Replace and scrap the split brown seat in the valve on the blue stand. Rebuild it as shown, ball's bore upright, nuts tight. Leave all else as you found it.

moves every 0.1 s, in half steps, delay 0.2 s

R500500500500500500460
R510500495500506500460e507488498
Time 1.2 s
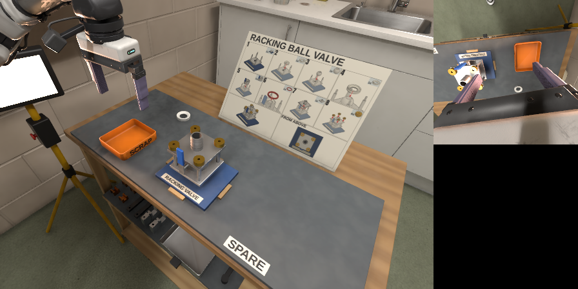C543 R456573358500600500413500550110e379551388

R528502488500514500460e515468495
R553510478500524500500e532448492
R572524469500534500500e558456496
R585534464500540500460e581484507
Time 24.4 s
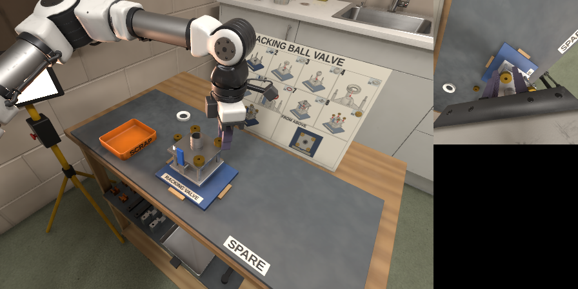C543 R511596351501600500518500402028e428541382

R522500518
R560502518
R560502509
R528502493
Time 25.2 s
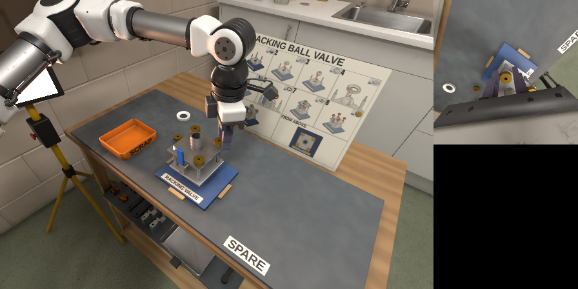C543 R509596350501600500518500402028e424540383

hold
R500502500
hold
hold
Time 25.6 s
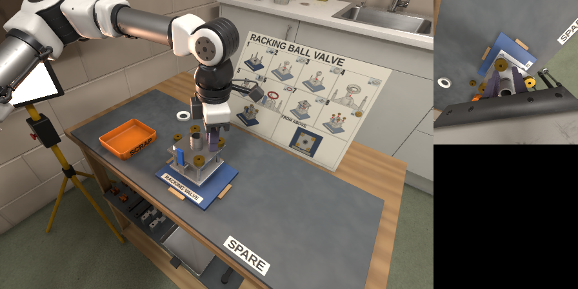C543 R505595349500600500518500402027e422540384

R499500510e499510504
R502500518
R532500521
R561500516
R557500506
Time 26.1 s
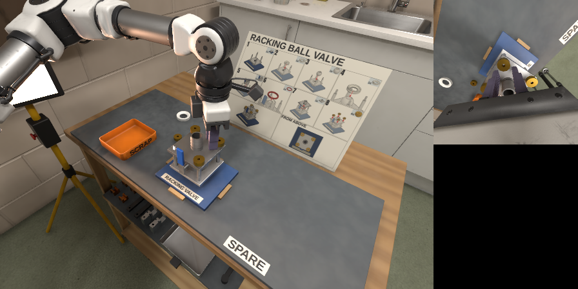C543 R506595351500600500518500402028e423542384

R521502492
R470500483
R437498485
R446498493
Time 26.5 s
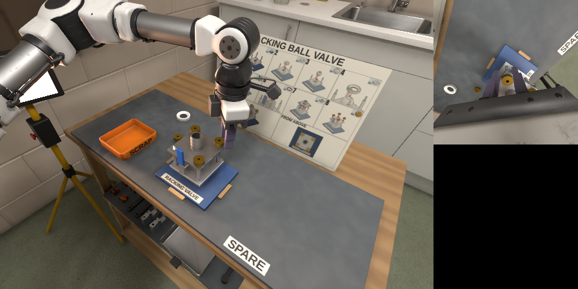C543 R514596351500600500518500402027e429542382

R482498508
R532500519
R563502518
R554502507
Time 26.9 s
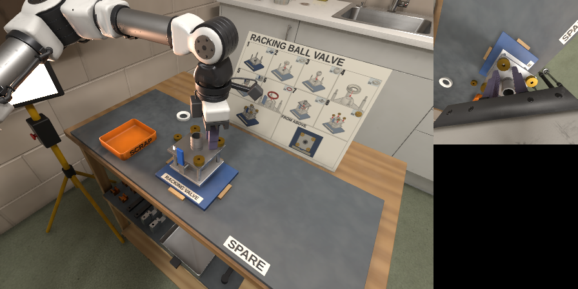C543 R505595350501600500518500402027e421541384

R518502492
R468498481
R439496484
R447498495
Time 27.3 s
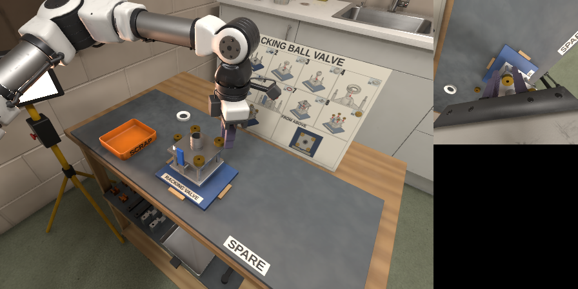C543 R514596351500600500518500402028e427541383

R481498509
R530500517
R561502516
R554502507
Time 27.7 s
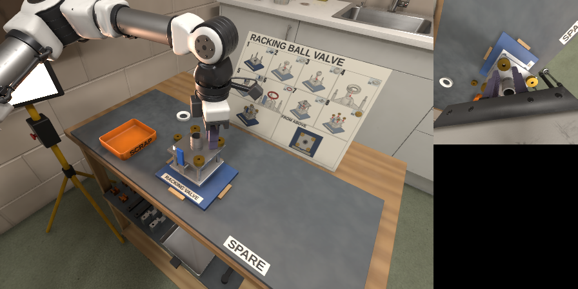C543 R506595351501600500518500402028e423541384

R520500494
R471498481
R439498484
R446500493
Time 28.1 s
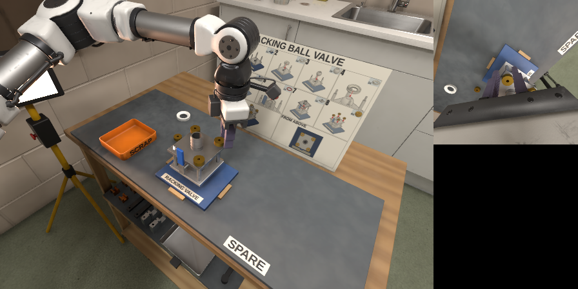C543 R514595351500600500518500402027e429542382

R481498509
R532500519
R563502518
R554502507
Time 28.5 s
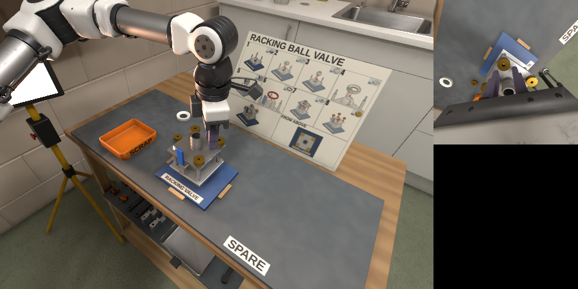C543 R506595351501600500518500402028e423541384

R518502492
R471498481
R439498484
R447498495
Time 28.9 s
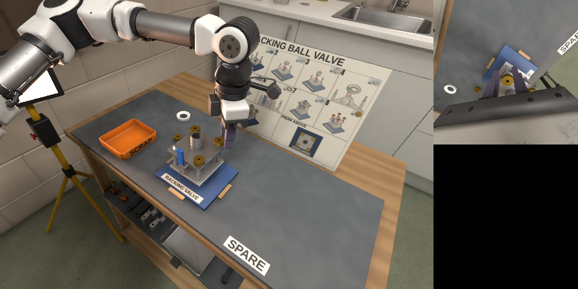C543 R513595351500600500518500402028e427541383

R478498506
R513500509
R531502505
R527500500
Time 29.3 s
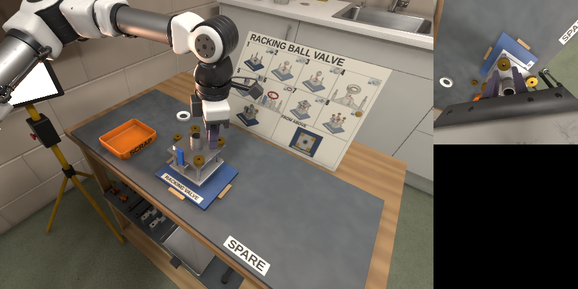C543 R506595351501600500518500402027e422540384

hold
hold
hold
R500500500500500500492
